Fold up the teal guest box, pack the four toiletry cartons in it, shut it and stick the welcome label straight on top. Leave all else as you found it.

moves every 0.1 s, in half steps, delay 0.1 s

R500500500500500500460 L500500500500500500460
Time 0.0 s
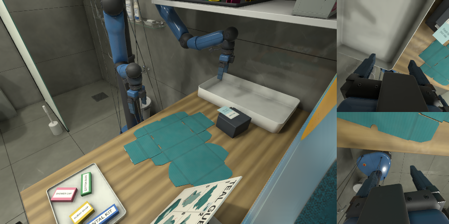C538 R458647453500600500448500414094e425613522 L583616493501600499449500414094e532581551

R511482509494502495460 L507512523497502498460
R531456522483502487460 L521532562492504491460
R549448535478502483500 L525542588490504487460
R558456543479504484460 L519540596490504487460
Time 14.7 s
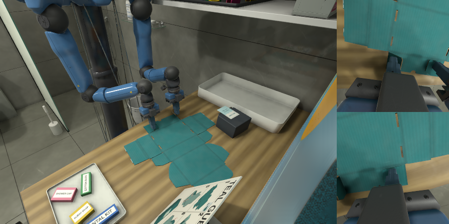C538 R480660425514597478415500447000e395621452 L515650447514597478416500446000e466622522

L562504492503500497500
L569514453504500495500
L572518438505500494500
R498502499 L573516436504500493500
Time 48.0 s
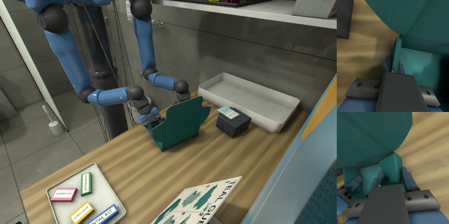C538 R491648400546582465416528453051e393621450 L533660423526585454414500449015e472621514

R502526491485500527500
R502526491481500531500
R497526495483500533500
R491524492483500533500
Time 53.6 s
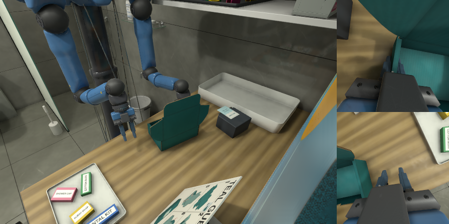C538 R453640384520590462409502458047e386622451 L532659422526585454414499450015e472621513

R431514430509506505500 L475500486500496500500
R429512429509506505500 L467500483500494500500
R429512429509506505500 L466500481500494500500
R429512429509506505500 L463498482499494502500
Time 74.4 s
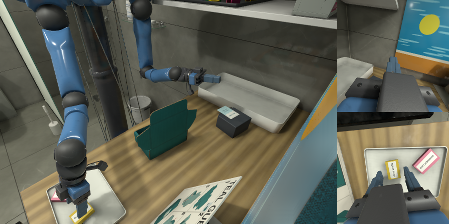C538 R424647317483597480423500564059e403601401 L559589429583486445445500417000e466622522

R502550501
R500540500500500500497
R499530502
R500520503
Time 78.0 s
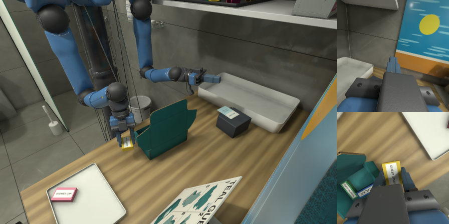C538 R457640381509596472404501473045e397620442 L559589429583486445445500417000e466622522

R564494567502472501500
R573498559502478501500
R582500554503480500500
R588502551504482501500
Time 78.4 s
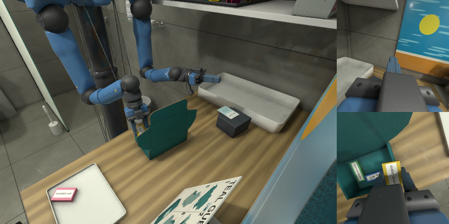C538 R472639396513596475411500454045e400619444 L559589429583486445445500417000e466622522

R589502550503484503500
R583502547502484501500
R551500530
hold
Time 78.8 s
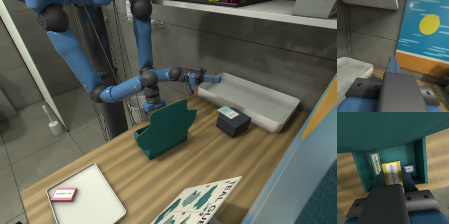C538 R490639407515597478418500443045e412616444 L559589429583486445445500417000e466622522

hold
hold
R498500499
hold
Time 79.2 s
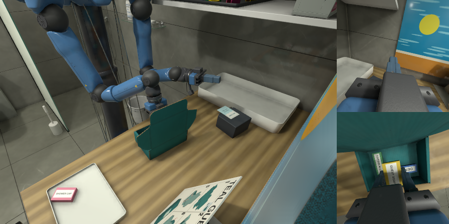C538 R491639407515597479418500443045e413615444 L559589429583486445445500417000e466622522

R508514491
R519540472
R524556463
R522560468500498500500
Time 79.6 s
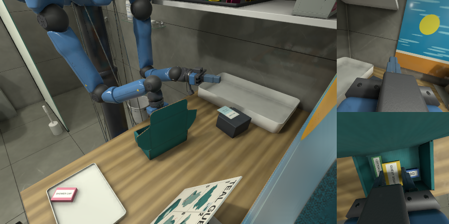C538 R494645403515597479418500443045e414615443 L559589429583486445445500417000e466622522

R513554479
R505544491
R501536498
R500530500
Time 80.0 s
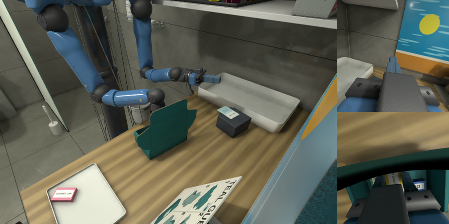C538 R496658399515597479418500443045e414615442 L559589429583486445445500417000e466622522

R500520500500500500507
R500508500
R500502500
hold
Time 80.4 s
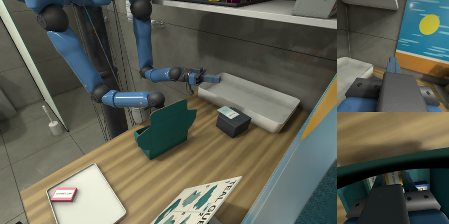C538 R496660399515597479418500443049e414615442 L559589429583486445445500417000e466622522

hold
hold
R496482505
R491452513
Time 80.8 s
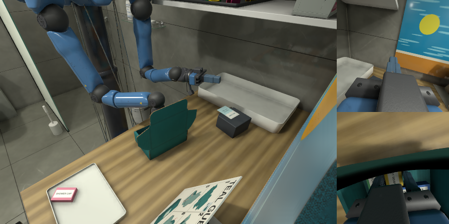C538 R496660399515597479418500443052e414615442 L559589429583486445445500417000e466622522

R483434520
R473432522
R461440514500496500500
R446454501500492500500
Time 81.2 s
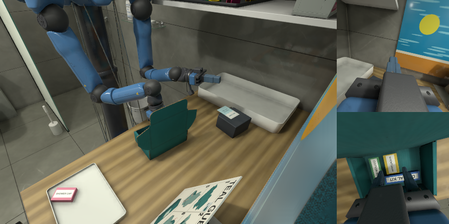C538 R491646403515596479418500442052e412616443 L559589429583486445445500417000e466622522

R434470485502488501500
R424484469502484501500
R419492457500482500500
R417496453499482502500
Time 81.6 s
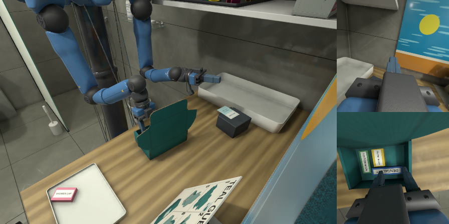C538 R476640399518597481425501434052e404618444 L559589429582486445445500417000e466622522

R418500448499480502507
R420502445500480500500
R425504444500478500500
R427506438499476502500
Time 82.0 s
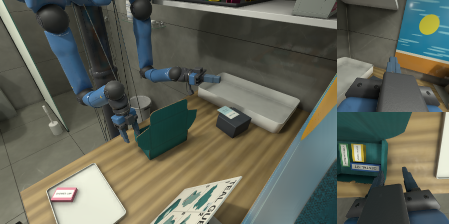C538 R458640387521596484436501423052e394620444 L559589429582486445445500417000e466622522

R430508435499476502500
R430508435499476502500
R430508435499476502500
R431508433500476500500
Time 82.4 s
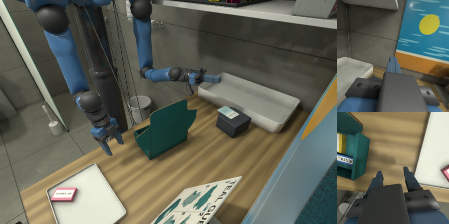C538 R442642372523596487452500412059e390621442 L559589429582486445445500417000e466622522

R431508433500476500500
R430508435499476502500
R430508435499476502500
R431508433499476502500
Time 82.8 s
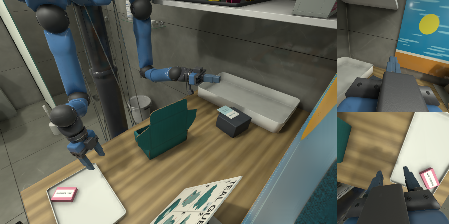C538 R426644357525596492470500405059e389619433 L559589429582486445445500417000e466622522

R431508433499476502500
R430508435499476502500
R430508435499476502500
R431506433500476500500
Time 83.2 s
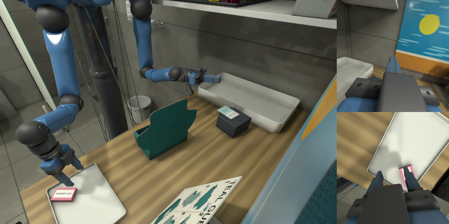C538 R410646342526596497488500401059e386615421 L559589429582486445445500417000e466622522

R448504450500482500500
R476502479499492502500
hold
hold
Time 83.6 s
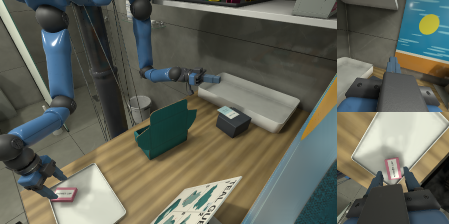C538 R401647334526596500499500400059e383611411 L559589429582486445445500417000e466622522

R502498501
hold
R501512498500500500497
R504536498500502500496
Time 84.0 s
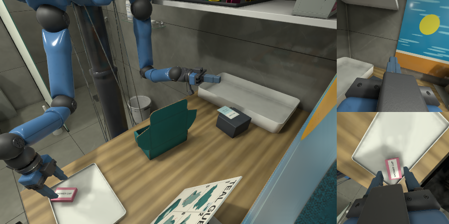C538 R401647334526597500499500400059e383611411 L559589429583486445445500417000e466622522

R504548501
R503544503
R502534501
R500526500
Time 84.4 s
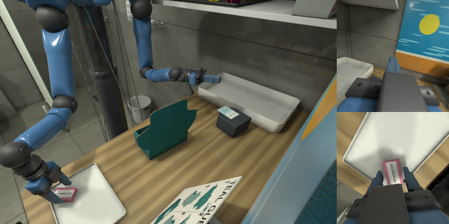C538 R402657334526597500498500400059e383612413 L559589429583486445445500417000e466622522

R499516502
R499506502
hold
R500500500500500500497
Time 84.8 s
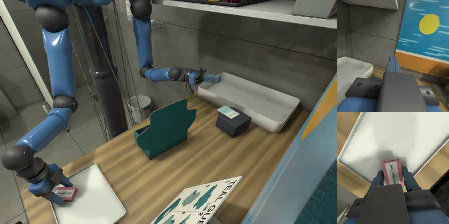C538 R402660334526597499498500400055e383612414 L559589429583486445445500417000e466622522

R500500500500500500496
R500498500500500500497
hold
R500500500500500500497
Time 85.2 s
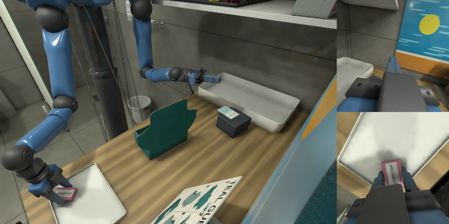C538 R402660334526597500498500400049e383612414 L559589429583486445445500417000e466622522

R500500500
R502496501
R509472508500502500500
R520446517500506500500
R532446530500512500500
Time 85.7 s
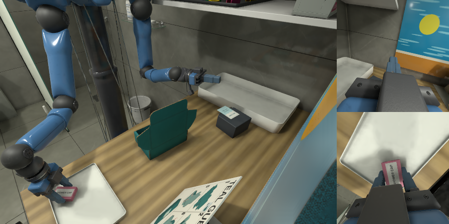C538 R403657335526597499498500400048e383612414 L559589429583486445445500417000e466622522

R545458543500516500500
R560470556500522500500
R568480566500528500500
R571486568501528498500
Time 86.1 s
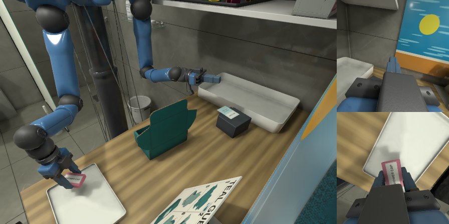C538 R413647344525597495485499401048e386615422 L559589429583486445445500417000e466622522

R571486568501528498500
R572486569500528500500
R572486569500530500500
R571486568501530498500
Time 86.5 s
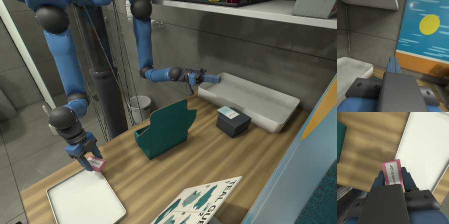C538 R429644359524597490463499407048e389619434 L559589429583486445445500417000e466622522

R571486568501528498500
R571486568501528498500
R572486569501530498500
R573488568501530498500
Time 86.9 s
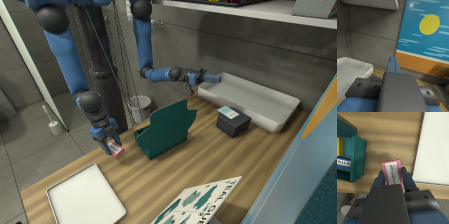C538 R445641375521597485443499418048e391620442 L559589429583486445445500417000e466622522

R573488565501528498500
R578492559500526500500
R584496553500524500500
R588500548501522498500
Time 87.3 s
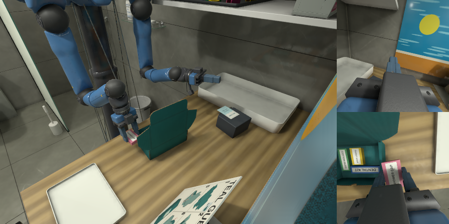C538 R462639389517597480426499432048e396620444 L559589429583486445445500417000e466622522

R584502540501520498500
R551502523501512498500
R515500507501504498500
hold
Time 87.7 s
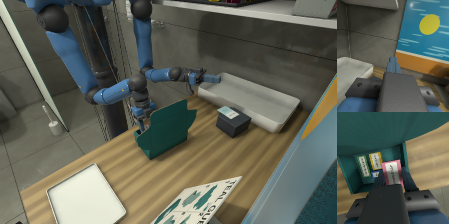C538 R478639398514597478418499443048e406618443 L559589429583486445445500417000e466622522

hold
hold
hold
R515526479
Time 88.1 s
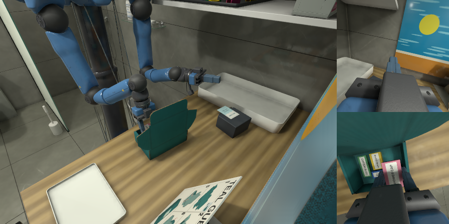C538 R478639398515597479417500444048e406618443 L559589429582486445445500417000e466622522

R528554461
R527562462
R519560472
R510550482
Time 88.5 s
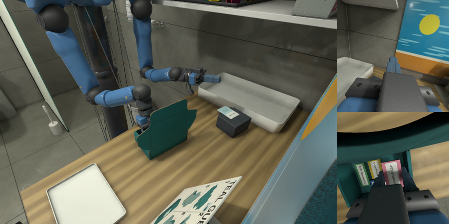C538 R483648392514597479417500444048e408617441 L559589429583486445445500417000e466622522

R504540493
R500534500
R499528502498500499506
hold
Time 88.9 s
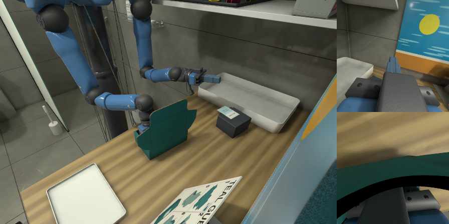C538 R484658389515597479417500444048e407617440 L559589429583486445445500417000e466622522

R500504500
hold
hold
hold
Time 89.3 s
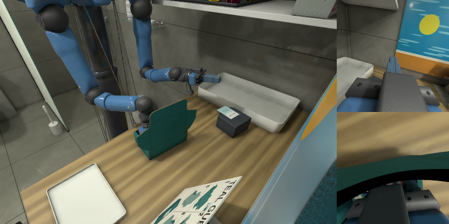C538 R484660389515596478417500444054e407617441 L559589429583486445445500417000e466622522

R500496500
R500478500
R497460503498500499497 L494498495
R490458515490500494500 L467498471500510500500
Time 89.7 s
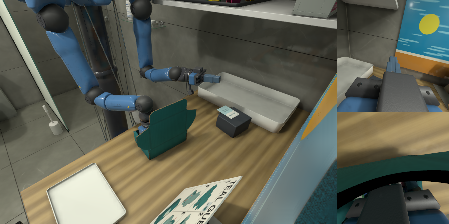C538 R484659389515596478417500444054e407617441 L559589429583486445445500417000e466622522

R481464528479500487500 L438496447500522500500
R476466535473500482500 L424496438500526500500
R474468536473500482500 L420494437500526500500
R477474533473500482500 L421496435500526500500
